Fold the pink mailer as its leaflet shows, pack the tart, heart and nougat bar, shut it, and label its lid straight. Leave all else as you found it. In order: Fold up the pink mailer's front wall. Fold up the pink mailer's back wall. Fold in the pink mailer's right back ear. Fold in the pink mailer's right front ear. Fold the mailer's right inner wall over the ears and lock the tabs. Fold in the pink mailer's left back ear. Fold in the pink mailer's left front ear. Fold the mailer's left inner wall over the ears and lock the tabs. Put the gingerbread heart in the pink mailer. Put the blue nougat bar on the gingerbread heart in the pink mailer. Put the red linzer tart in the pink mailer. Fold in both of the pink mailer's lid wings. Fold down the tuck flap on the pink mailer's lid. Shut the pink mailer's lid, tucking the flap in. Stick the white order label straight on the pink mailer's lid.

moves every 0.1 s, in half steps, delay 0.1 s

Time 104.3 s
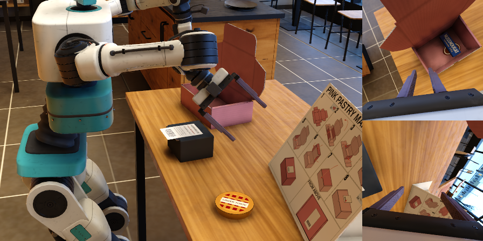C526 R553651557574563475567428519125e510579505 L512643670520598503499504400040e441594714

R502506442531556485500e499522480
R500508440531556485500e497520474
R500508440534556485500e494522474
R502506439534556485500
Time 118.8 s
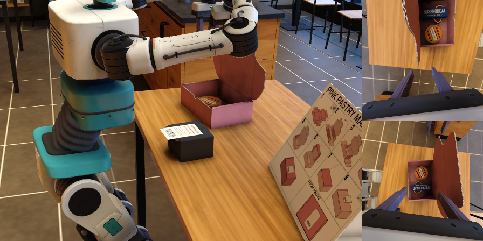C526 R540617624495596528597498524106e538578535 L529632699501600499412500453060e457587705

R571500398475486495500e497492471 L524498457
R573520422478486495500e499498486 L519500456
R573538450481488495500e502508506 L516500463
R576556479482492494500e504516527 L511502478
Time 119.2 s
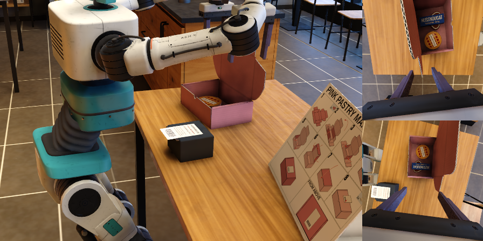C526 R558617602497599510593499536106e537576529 L535631688500600500409500459060e465585698

R575568506488494495500
R553558527491494495500
R529542538
R505524547497498497500
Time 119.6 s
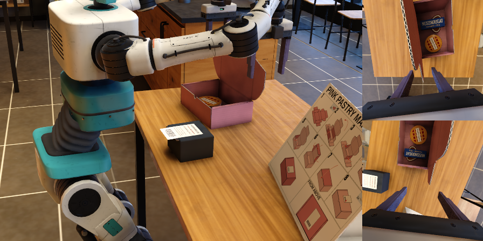C526 R570628603499600501591501540106e538579537 L536632687500600500409500459060e465585698

R489510553
R482502551
R482500541
R489500524
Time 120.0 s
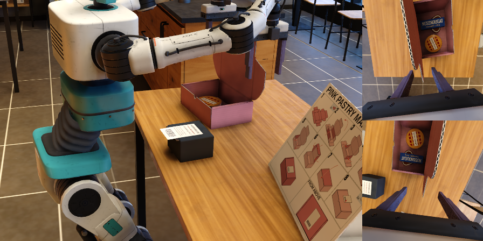C526 R569631613500600500591500541106e537580547 L536632687500600500409500459060e465586698

hold
hold
hold
hold
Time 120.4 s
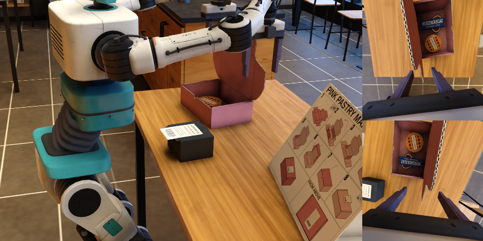C526 R568631616500600500591500541106e536580550 L536632687500600500409500459060e465586698

R500500500500500500460 L500500500500500500460
R500500500500500500460 L500498500500500500460
R500500500500500500460 L500498500500500500460
L500500500
R500500500500500500460
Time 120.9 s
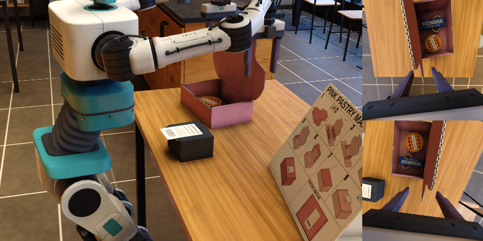C526 R568631616500600500591500541069e536580550 L536631687500600500409500459041e465585698

R500500500500500500460 L500500500500500500460
R500500500500500500460 L500500500
R500500500500500500470
hold
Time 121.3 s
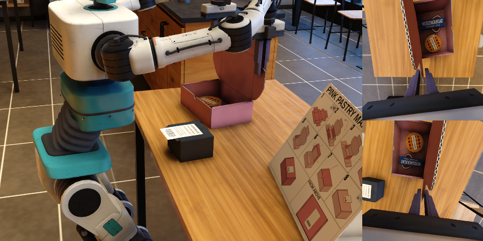C526 R568631616500600500591500541003e536580550 L536631687500600500409500459006e465585698

hold
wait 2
R494500499500518500500 L493500498500482500500
R486500499500538500500e501494494 L488500495500462500500e489494512
R482500500500552500500e501492492 L485500491500446500500e485482513
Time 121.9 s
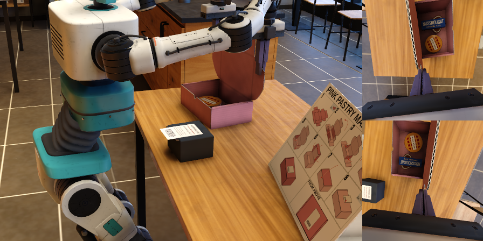C526 R567631616500600500593500536002e536580549 L536631687500600500411500454002e464586699

R478500502498564501500 L483500488500434500500e486488511
R475500505498568501500 L485500484500430500500e491496508
R475500505498570501500 L486500480498430501500e495498504
R475500507498570501500 L491500479498430501500
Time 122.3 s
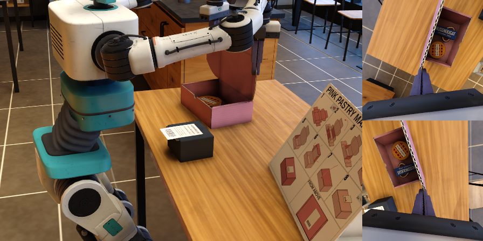C526 R563631616500600500600500491002e537579547 L532631684501600500442501419002e461584701

R476500509500570500500 L492500478500430500500
R477500513500570500500 L495500475500430500500
R481500515498570501500 L498500476498430501500
R483500517500570500500e496492511 L501500476500430500500
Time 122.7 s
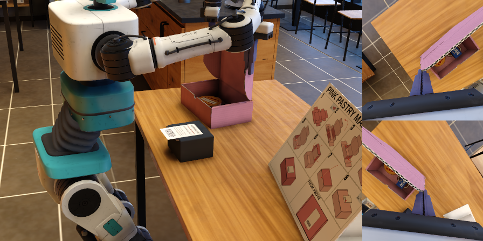C526 R558632618501600500581500441002e537579547 L530631679501600500491500400002e461584702

R483502517502566499500e496488508 L501502476500432497500
R483502514505556496500 L499502477501444494500
R482506510505542491500 L495506481504458489500e486498511
R476512499512526477500 L483514483508474475500e461502532
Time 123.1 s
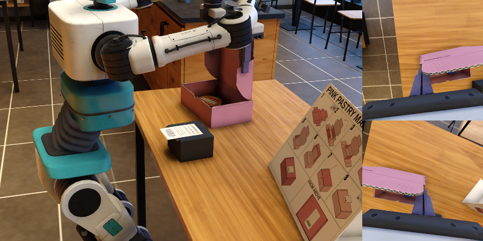C526 R554632622503600501543500410002e536577548 L530632674503600501540500408002e461584701

R466520489518514465500 L470520483514486463500
R460528483520506458500 L463530484519494456500
R462536482520500452500 L462536485522500454500
R464536481517496455500 L463536486521504457500
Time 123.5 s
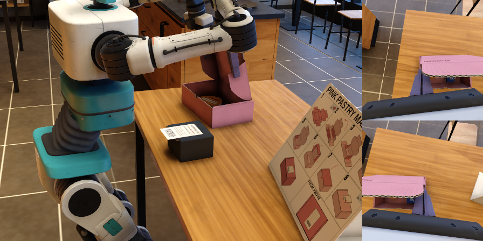C526 R547636620529595513531503405002e537577537 L525636670528595513551496414002e450586710

R472530484513496466500 L470530488517504468500
R482522491509498480500 L481522492512502480500
R492510496504500492500 L492510496504500492500
hold
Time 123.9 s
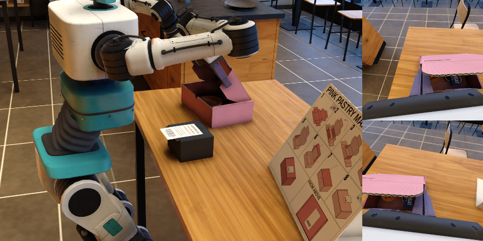C526 R541642617553581524535505406002e538579533 L518642667553581524547495412002e441592714

hold
hold
R500500500500500500540
R500500500500500500540
R500500500501500502540
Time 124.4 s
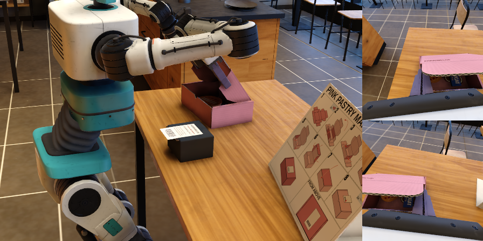C526 R541643617554581524535505406002e538579534 L518643667554581524547495412002e441592714

R498500501501500502538
hold
R500500500
hold
